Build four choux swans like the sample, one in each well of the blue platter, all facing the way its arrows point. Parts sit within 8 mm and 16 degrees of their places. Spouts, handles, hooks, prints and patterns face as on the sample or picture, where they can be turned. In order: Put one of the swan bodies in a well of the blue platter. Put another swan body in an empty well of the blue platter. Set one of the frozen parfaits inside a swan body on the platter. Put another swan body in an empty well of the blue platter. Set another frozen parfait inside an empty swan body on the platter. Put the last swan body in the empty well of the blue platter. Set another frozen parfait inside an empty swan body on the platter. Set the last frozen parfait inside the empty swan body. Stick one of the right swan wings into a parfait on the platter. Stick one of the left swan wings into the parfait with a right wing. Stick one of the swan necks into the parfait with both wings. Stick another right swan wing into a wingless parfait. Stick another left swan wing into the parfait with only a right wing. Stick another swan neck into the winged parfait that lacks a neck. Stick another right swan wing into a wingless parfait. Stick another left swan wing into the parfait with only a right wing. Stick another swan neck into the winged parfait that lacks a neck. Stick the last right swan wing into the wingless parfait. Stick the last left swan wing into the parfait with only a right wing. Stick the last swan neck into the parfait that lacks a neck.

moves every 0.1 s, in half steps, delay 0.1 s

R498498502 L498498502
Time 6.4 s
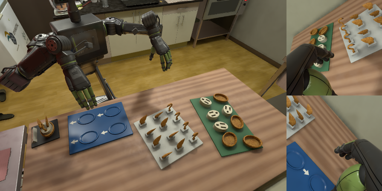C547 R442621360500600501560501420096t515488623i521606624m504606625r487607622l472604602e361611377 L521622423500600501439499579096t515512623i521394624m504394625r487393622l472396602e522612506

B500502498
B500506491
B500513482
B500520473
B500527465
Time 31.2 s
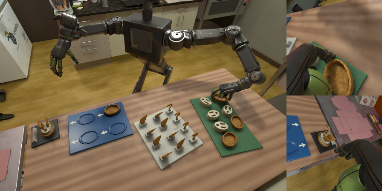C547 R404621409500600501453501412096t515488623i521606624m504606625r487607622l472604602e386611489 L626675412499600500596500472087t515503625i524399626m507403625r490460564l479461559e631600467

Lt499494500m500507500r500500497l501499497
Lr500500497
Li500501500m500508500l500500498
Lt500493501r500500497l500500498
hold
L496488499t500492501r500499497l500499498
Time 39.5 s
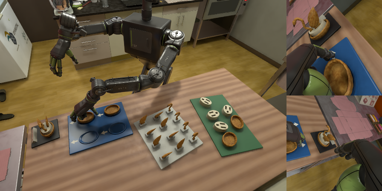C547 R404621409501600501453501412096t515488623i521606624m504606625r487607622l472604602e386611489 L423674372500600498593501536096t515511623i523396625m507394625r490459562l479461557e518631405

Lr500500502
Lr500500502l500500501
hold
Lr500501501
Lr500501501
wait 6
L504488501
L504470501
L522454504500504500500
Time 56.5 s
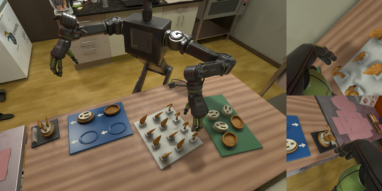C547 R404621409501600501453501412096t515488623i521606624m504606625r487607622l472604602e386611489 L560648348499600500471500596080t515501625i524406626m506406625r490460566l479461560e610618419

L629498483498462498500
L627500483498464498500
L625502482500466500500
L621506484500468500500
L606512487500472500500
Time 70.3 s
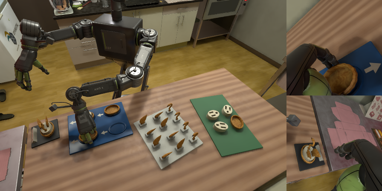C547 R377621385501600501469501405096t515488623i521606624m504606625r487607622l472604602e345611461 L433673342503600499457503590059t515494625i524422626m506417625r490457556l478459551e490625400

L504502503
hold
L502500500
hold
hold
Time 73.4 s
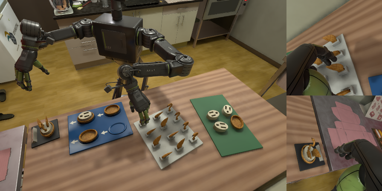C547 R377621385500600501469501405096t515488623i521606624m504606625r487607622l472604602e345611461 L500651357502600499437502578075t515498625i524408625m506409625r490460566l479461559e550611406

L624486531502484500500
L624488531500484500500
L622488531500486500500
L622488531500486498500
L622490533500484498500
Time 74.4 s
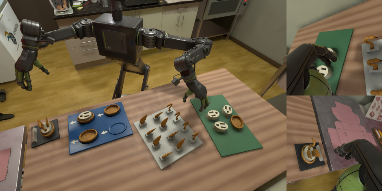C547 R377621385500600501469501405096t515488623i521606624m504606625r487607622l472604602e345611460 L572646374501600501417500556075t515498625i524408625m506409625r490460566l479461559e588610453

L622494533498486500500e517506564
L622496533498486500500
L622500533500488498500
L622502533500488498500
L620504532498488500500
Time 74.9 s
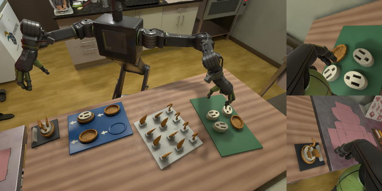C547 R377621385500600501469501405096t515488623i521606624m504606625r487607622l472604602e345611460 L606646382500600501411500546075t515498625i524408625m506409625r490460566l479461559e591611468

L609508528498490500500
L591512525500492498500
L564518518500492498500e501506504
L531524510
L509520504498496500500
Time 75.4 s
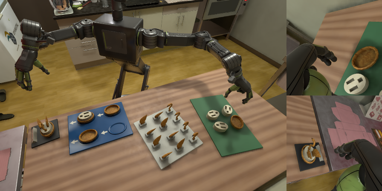C547 R377621385500600501469501405096t515488623i521606624m504606625r487607622l472604602e345611460 L627651387500600501408500539075t515498625i524408625m506408625r490460566l479461559e591611472

hold
hold
hold
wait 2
L494496501
hold
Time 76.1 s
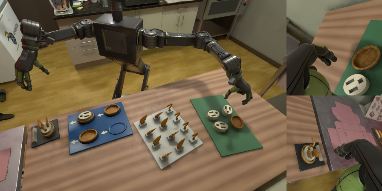C547 R377621385500600501469501405096t515488623i521606624m504606625r487607622l472604602e345611460 L627653387500600500407500538075t515498625i524408625m506408625r490460566l479461559e591611472

hold
hold
L498516502t500496500i500505500m500505500
L496536501
L496542501500502500500t500496500i500505500m500505500
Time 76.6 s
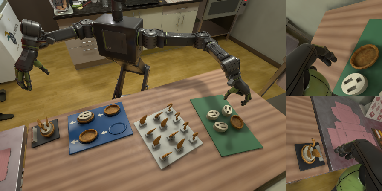C547 R377621385500600501469501405096t515488623i521606624m504606625r487607622l472604602e345611460 L627655386500600500407500538070t515496625i524411625m506411625r490460566l479461559e591611472

L496540501t500496500i500505500m500504500
L495540503t500496500
L495542503t500501500i500501500m500501500
L496540501t500496500i500503500m500503500r500500499l500500499
L498536502t500498500i500501500m500501500r500500501l500500501
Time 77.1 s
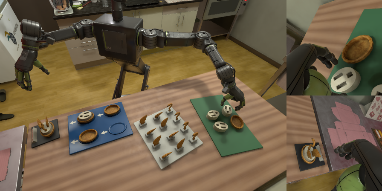C547 R377621385500600501469501405096t515488623i521606624m504606625r487607622l472604602e345611460 L626668387500600500408500539061t515492625i524417625m506416625r490460566l479461559e591611472

L500526502t500496500i500502500m500502500r499500500l501500500
L498514502t500499500i500499500m500499500r500500501l500500501
L498506502
Lt500501500
hold
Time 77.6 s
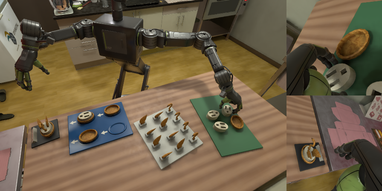C547 R377621385500600501469501405096t515488623i521606624m504606625r487607622l472604602e345611460 L626673386500600500408500539057t515489625i524417625m506417625r490460566l478461560e591611471

hold
Lt500495500i500505500m500505500
hold
Li500505500m500505500
Lt500496500i500505500m500505500
Lt500496500i500505500m500505500
Lt500501500i500499500m500501500
Lt500496500i500501500m500501500r500500499l501500499
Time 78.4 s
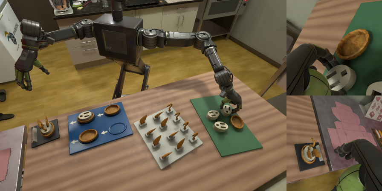C547 R377621385500600501469501405096t515488623i521606624m504606625r487607622l472604602e345611460 L626673386500600500408500539046t515485625i524424626m506424625r490460566l478461560e591611471

Lt501491498i499503499m500502499r500500497l501500497
Lt501490498i499504499m500503499
Lt500491499i499506500m500505499r500500497l501500497
Lr500500497
Ll500500498
Li500505499r500500497l500500498
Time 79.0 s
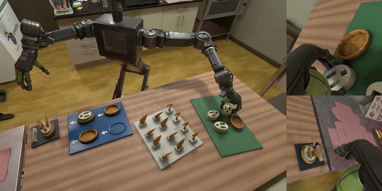C547 R377621385500600501469501405096t515488623i521606624m504606625r487607622l472604602e345611460 L626673386500600500408500539045t515484624i523424626m506424625r491460562l480461556e591611471

L498486502
L496470501500502500500i500504499r499500497l500499498e503506507
L480452496500506500500
L457436490500508498500
L428430483500508498500t501491499r500499499l500499498
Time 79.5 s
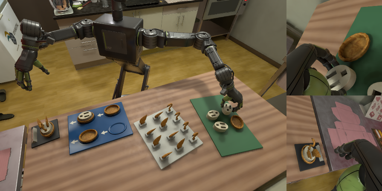C547 R377621385500600501469501405096t515488623i521606624m504606625r487607622l472604602e345611460 L624668386500600500409500540045t515484624i524425625m506424625r490460558l479460553e591612472

L403436474500510500500
L386448467500512500500
L380460466500512500500r500499499l500499499
L378470465502512502500
L376476467502514502500
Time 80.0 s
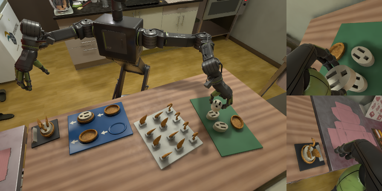C547 R377621385500600501469501405096t515488623i521606624m504606625r487607622l472604602e345611460 L598653379501600500413501549045t515484624i524425625m506424625r490459557l478459551e591611466

L374482467500514500500r500498499
L374488467500514500500
L374492469500516502500
L374496469500516502500
L373498471500516500500e463500416
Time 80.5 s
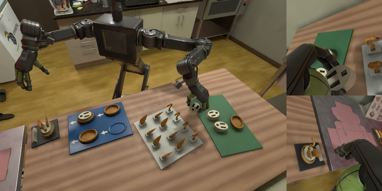C547 R377621385500600501469501405096t515488623i521606624m504606625r487607622l472604602e345611460 L564649369501600500420500560045t515484624i524425625m506424625r490457556l478458551e586611448

L373500471500516500500
L375500471500516500500
L375502473502516500500
L373500474500518502500
L373502474500518502500
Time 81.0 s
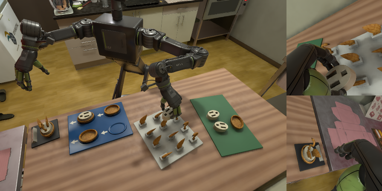C547 R377621385500600501469501405096t515488623i521606624m504606625r487607622l472604602e345611460 L530650361501600501430500572045t515484624i524425625m506424625r490457556l478458551e573612424

L373504474500516500500
L372504476500516500500
L374504479500516500500
L374506479500516502500
Re498500500 L372508478498516502500e402466456
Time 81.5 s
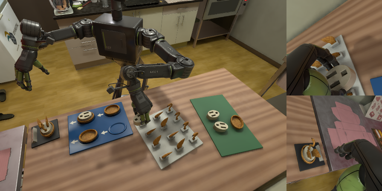C547 R377621385500600501469501405096t515488623i521606624m504606625r487607622l472604602e345611460 L495651354501600501442500582045t515484624i524425625m506424625r490457556l478458551e549615405

L374510479498514502500e399466461
L376508479498514500500e392490470
L375514481500514500500e386506477
L378514479500512502500e386506487
L382518480498512502500e387504495
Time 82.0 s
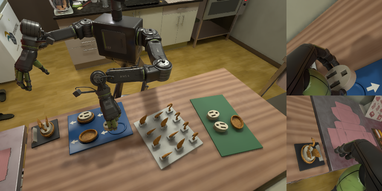C547 R377621385500600501469501405096t515488623i521606624m504606625r487607622l472604602e345611460 L460655348501600501454500589045t515484624i524425625m506424625r490457556l478458551e520611396

L395522485498512502500
L417524487498510502500
L447528490500508502500
L476528496500506502500
L496522499
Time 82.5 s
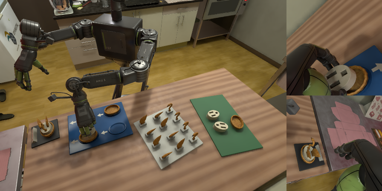C547 R376621385501600501469501405096t515488623i521606624m504606625r487607622l472604602e345611460 L434662344501600501463500593045t515484624i524425625m506424625r490457556l478458551e496614398

L502508500498502500500
hold
hold
hold
hold
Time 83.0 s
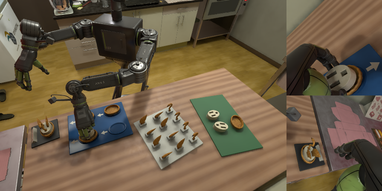C547 R377621385501600501469501405096t515488623i521606624m504606625r487607622l472604602e345611460 L433665344501600500465500594045t515484624i524425625m506424625r490457556l478458551e495616398

L506498501
L508498501
hold
L504498503
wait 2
L504500501
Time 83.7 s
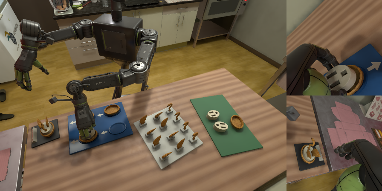C547 R377621385501600501469501405096t515488623i521606624m504606625r487607622l472604602e345611460 L434665344501600500465500594045t515484624i524425625m506424625r490457556l478458551e496616398

L502502500498496502500
L502506500496494501500
L502508500
L502508500
L502506502
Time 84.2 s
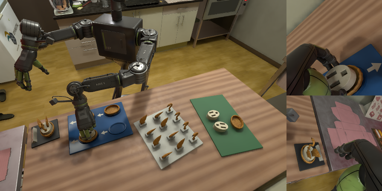C547 R377621385501600501469501405096t515488623i521606624m504606625r487607622l472604602e345611460 L434667343500600498462502593045t515484624i524425625m506424625r490457556l478458551e495617398

L504508503
L504508503
L502508500
L502508502
L502506502
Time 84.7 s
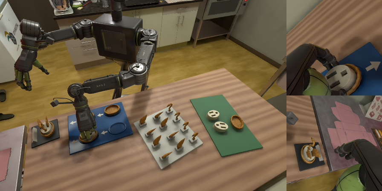C547 R377621385500600501469501405096t515488623i521606624m504606625r487607622l472604602e345611460 L434670343500600498462502593045t515484624i524425625m506424625r490457556l478458551e495618398

L502504502
L502502500
L504504503
L504504503
L502498500
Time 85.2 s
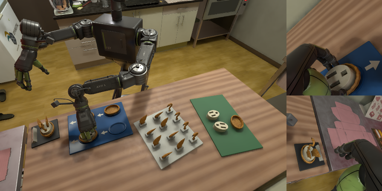C547 R377621385500600501469501405096t515488623i521606624m504606625r487607622l472604602e345611460 L434671343500600498462502593045t515484624i524425625m506424625r490457556l478458551e495619398

hold
L502498502
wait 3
Lt501494499i500503499m500503499
Lt500498500i500501500m500501500
Lt500501500i500499500m500499500
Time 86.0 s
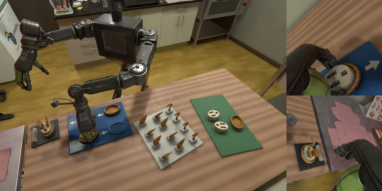C547 R377621385501600501469501405096t515488623i521606624m504606625r487607622l472604602e345611460 L433671343500600498462502593045t515484624i524424625m506424625r490457556l478458551e495619398

Lt500503500i500497500m500496500
Lt500505500i500494500m500494500
Lt500514500i500486500m500487500r500501502l500501501
Li500489500r500502506l501502505
Lt500506500r500502504l500502504
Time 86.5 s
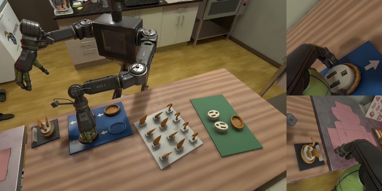C547 R377621385501600501469501405096t515488623i521606624m504606625r487607622l472604602e345611460 L433671343500600498462502593066t515494625i524413626m506413625r490458557l478459551e495619398

Lr500503504l501501506
Lr500501505
Lt500499500l501501504
Lr500499503l500500502
L504492503l500500501
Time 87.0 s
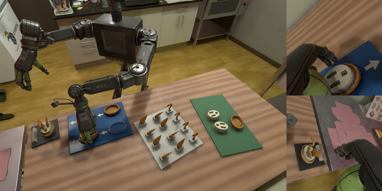C547 R377621385501600501469501405096t515488623i521606624m504606625r487607622l472604602e345611460 L433671343500600498462502593072t515497625i524410625m506409625r490460565l479461559e495619398

L506476503
L514462503500498500500
L548458507500496500500
L583460511500492500500
L611468514500490502500e599484492
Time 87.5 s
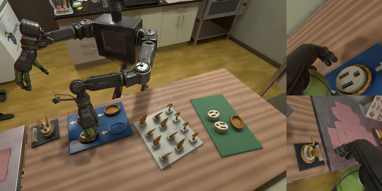C547 R376621385501600501469501405096t515488623i521606624m504606625r487607622l472604602e345611460 L440664344501600498460502592072t515497625i524410625m506409625r490460566l479461560e500616397

L623476517500488502500
L629480518502486500500
L629482518502486498500
L627486517500486498500
L627488517500486500500e600494533
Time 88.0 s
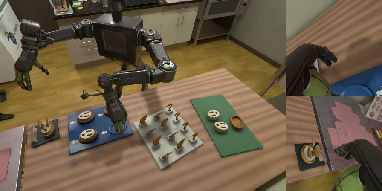C547 R377621385501600501469501405096t515488623i521606624m504606625r487607622l472604602e345611460 L473658348500600498450502586072t515497625i524410625m506409625r490460566l479461560e530614398

L627488517502484500500e598488540
L629490518502482500500
L627492517502482500500
L627492517502482498500
L625492517500482498500
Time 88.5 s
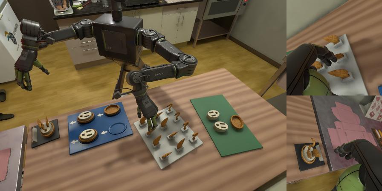C547 R377621385500600501469501405096t515488623i521606624m504606625r487607622l472604602e345611460 L508656352500600499437501578072t515497625i524410625m506409625r490460566l479461560e556613410

L625494519500482500500
L625494519500482500500
L625494519500482500500
L625494517500482500500
L625494517500482498500
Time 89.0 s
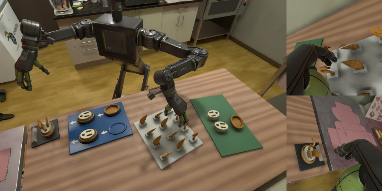C547 R377621385500600501469501405096t515488623i521606624m504606625r487607622l472604602e345611460 L543655356500600499425500566072t515497625i524410625m506409625r490460566l479461560e575613427

L625496519500482498500
L625498519500482500500
L627498517500482500500
L625498517500482500500
L623502519500484498500
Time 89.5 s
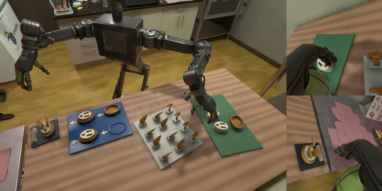C547 R377621385500600501469501405096t515488623i521606624m504606625r487607622l472604602e345611460 L578655360499600500415500552072t515497625i524410625m506409625r490460566l479461560e585612443

L623504519498484498500
L625506519498484500500
L625506519500486500500
L623510519500486498500
L615516517498488498500
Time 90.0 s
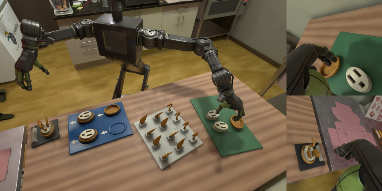C547 R377621385500600501469501405096t515488623i521606624m504606625r487607622l472604602e345611460 L612657364499600500408499539072t515497625i524410625m506409625r490460566l479461560e588611451

L597520516498488500500
L573524511498490500500
L540528505500492498500
L514528503
hold
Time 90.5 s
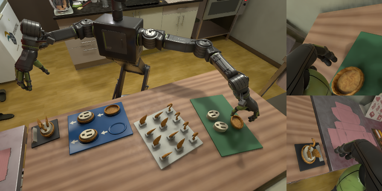C547 R377621385500600501469501405096t515488623i521606624m504606625r487607622l472604602e345611460 L633664366499600500405499531072t515497625i524410625m506409625r490460566l479461560e587612448

hold
L497496504
hold
L500502502498498500500
L498514502
